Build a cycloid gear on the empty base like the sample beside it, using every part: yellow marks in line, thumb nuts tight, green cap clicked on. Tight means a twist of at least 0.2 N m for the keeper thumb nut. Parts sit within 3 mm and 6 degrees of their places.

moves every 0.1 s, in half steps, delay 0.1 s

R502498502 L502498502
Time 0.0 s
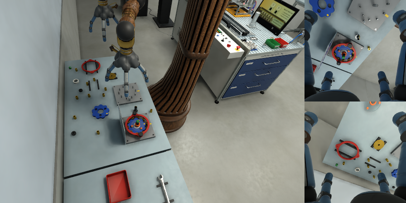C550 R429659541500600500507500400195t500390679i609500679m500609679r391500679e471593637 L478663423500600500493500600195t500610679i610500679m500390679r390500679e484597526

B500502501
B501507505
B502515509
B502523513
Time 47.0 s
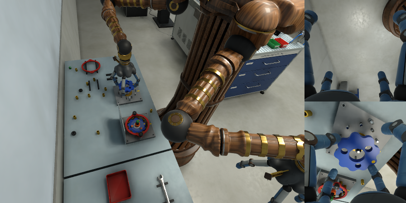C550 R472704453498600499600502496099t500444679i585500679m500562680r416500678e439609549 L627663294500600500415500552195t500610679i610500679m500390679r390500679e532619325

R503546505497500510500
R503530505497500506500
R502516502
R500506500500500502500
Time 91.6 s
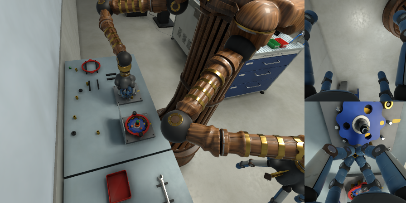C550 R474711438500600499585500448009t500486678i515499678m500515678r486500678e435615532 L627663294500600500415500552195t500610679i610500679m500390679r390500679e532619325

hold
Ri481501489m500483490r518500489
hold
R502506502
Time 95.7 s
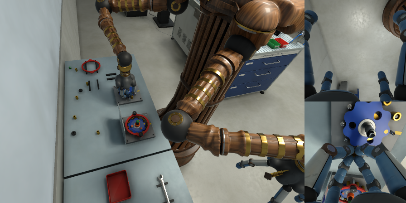C550 R474712438500600500596500471008t500483679i514499678m497511676r485497679e434612530 L627663295500600500415500552195t500610679i610500679m500390679r390500679e532619325

R507508505
R505508505
R503508505
R501508504
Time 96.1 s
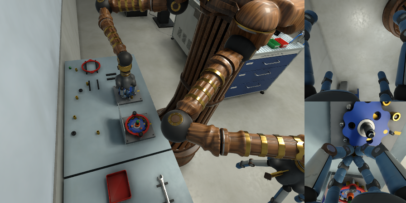C550 R474712438500600499596500471008t500483679i513500678m496511676r485496679e435612531 L627663295500600500415500552195t500610679i610500679m500390679r390500679e532619325

R502508502
R502508500
R504508499502494500500e496496485
R506506499502486500500e496494483
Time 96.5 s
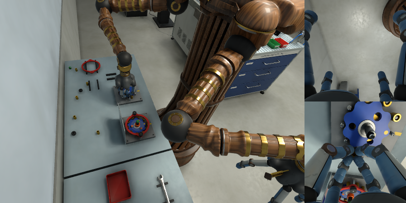C550 R474712439500600499596500471008t500483679i513500678m496511676r485496679e435612531 L627663295500600500415500552195t500610679i610500679m500390679r390500679e532619325

R508508499500476502500
R508512501500466502500
R508512503502468500500i483501489m501487491r519505488
hold
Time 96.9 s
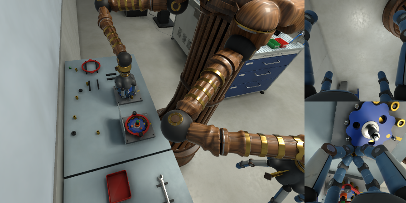C550 R474712438500600499599500488008t500482680i513500677m495509675r485494679e434609529 L627663294500600500415500552195t500610679i610500679m500390679r390500679e532619325

Ri484500491m503489493
hold
R508510503500498502500
hold
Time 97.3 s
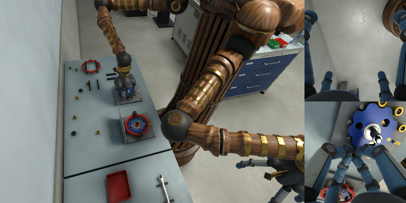C550 R474713438500600500600500494007t500482680i512500677m494508674r484494679e434608528 L627663294500600500415500552195t500610679i610500679m500390679r390500679e532619325

Ri484499490m504490494r520507488
R508502503502484502500
R507488505502454502500e491460478
R506482503500448502500
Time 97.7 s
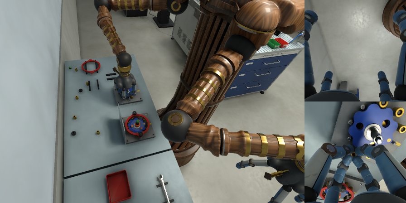C550 R474712438500600500600500499008t500482680i513500678m495509675r485495679e433608528 L627663295500600500415500552195t500610679i610500679m500390679r390500679e532619325

R502486502500472500500t500514492i483497489m503485491r520503488
R502494502
hold
hold
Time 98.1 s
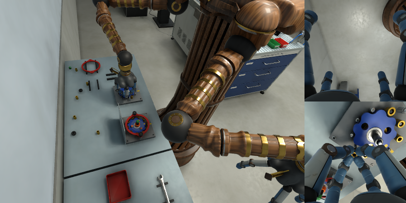C550 R474710438500600500597500523009t500484679i513501678m496512676r485497679e432601526 L627663294500600500415500552195t500610679i610500679m500390679r390500679e532619325

hold
R500506498500498500500
R501512496
R502512498500498500500
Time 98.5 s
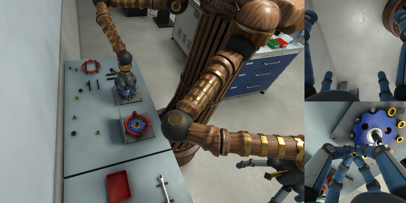C550 R474710438500600500597500523009t500484679i513501678m496512676r485497679e432602525 L627663294500600500415500552195t500610679i610500679m500390679r390500679e532619325

R502506500
R502504502
R501502504
R501502504500498502500i482497489m500484491r519503489
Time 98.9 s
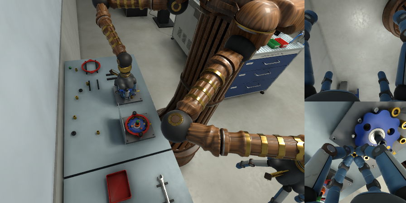C550 R474712437500600500597500524009t500483679i514500678m496512676r485497678e432603525 L627663294500600500415500552195t500610679i610500679m500390679r390500679e532619325

R503502507500496502500
R503504507500494500500
R501504506500492500500
R501504506498490500500
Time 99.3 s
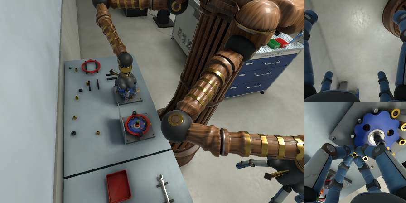C550 R474713438500600500596500527009t500484679i513500678m496512676r485497679e432603525 L627663294500600500415500552195t500610679i610500679m500390679r390500679e532619325

R501502504498492500500
R501500504500496500500
Rt500513493m502483490
hold
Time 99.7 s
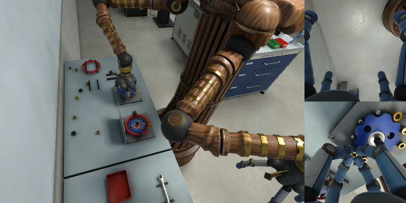C550 R474714439500600500595500532009t500484679i513500678m495512676r485497679e432603525 L627663294500600500415500552195t500610679i610500679m500390679r390500679e532619325

hold
R501506504t500507496i491498495m501492495r510501494
R501512504t500501500i500501500m499500500r501500500
Rt500499500i501500500m500501500r499500500
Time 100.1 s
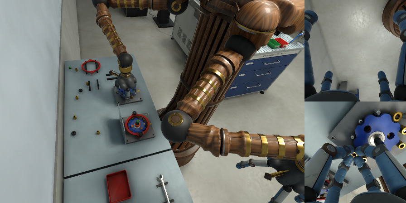C550 R475714439500600500595500532009t500483679i514500678m496511676r485496679e432603525 L627663294500600500415500552195t500610679i610500679m500390679r390500679e532619325

R500502502t500499500i501500500m500502500r499500500
Rt500498499i502500499m500502499r498500499
R501498504t500497499i502500499m500502499r498500499
R501496504t500495500i506499500m502507501r494502500
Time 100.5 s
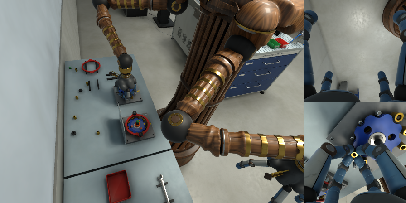C550 R474715439500600500595500532013t500481680i516501678m495514677r483496679e432604525 L627663294500600500415500552195t500610679i610500679m500390679r390500679e532619325

R502492502t500497500m503507502r495503500
R502476502i505500501m503506502
R500456502m503503501
R497432495m502502501
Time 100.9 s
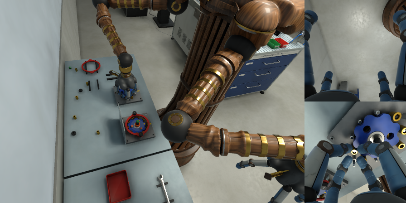C550 R475713439500600500595500532024t500477679i521500678m498521678r478499679e432602525 L627663294500600500415500552195t500610679i610500679m500390679r390500679e532619325

R492416485
R480416457e494444471
R464426428r500501500
R453448406
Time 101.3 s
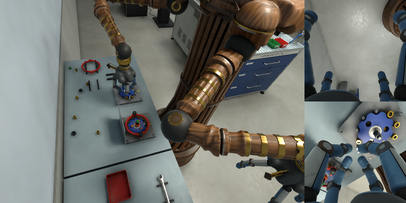C550 R472696434499600499595501532026t500477679i522500679m500522679r477499679e432591524 L627663295500600500415500552195t500610679i610500679m500390679r390500679e532619325

R447472395
R445488393e503506411
R445494393e504508414
R445498393e509512412
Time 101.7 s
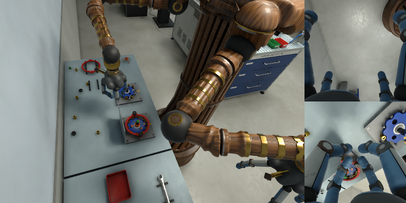C550 R461689412500600501595500532026t500477679i522500679m500522679r477500679e431589507 L627663294500600500415500552195t500610679i610500679m500390679r390500679e532619325

R447502395e513516409
R447512395e519528408 Le495506503
R448524397e523534410
R454544412e527542415 Le493494505
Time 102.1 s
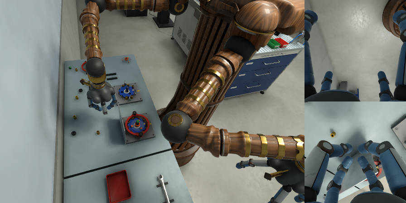C550 R448690388501600501595499532026t500477679i522500679m500522679r477500679e434592487 L627663294500600500415500552195t500610679i610500679m500390679r390500679e532619325

R465562434e527546429
R477562462
R490556486
R496532497
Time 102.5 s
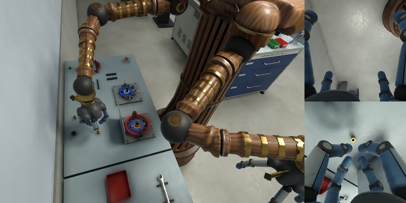C550 R440702372501600501595499532026t500477679i522500679m500522679r477500679e439601472 L627663294500600500415500552195t500610679i610500679m500390679r390500679e532619324

hold
hold
hold
R500520502
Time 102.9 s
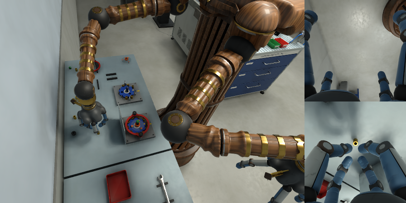C550 R440706371500600500595500532026t500477679i522500679m500522679r477500679e440604472 L627663295500600500415500552195t500610679i610500679m500390679r390500679e532618324

R499542504
R501554504e512532488
R502550502e512528486
R502540502
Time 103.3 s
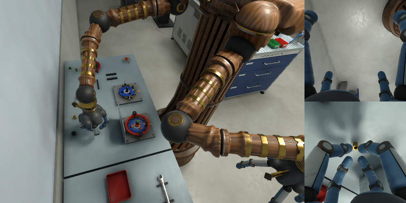C550 R440714371500600500595500532026t500477679i522500679m500522679r477500679e441608471 L627663294500600500415500552195t500610679i610500679m500390679r390500679e532618324

R503530505
R501514504
hold
R500498502
